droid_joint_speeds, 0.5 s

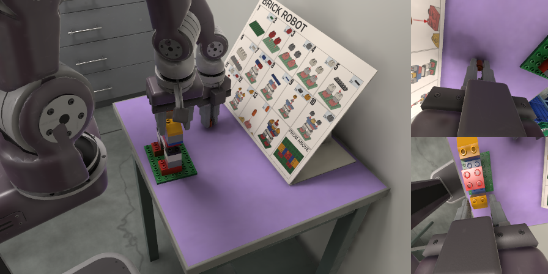R joints -13 6 35 127 62 12 -122, 305 -92 154, 6 20 -98, 96 -28 0, 41. L joints -24 53 26 72 0 29 -70, 473 8 20, 0 0 -100, -100 5 0, 14. Torso joints 752. Base. Camera 2 -605 649, 45 60 -67, 81 -59 2

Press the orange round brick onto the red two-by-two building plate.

[0.20, 0.08, -0.48, 0.29, -0.45, 0.10, 0.26, 0.56, 0.00, -0.24, -0.02, 0.14, 0.00, 0.11, 0.01, 1.00, 0.000, 0.000, 0.000, 0.000]
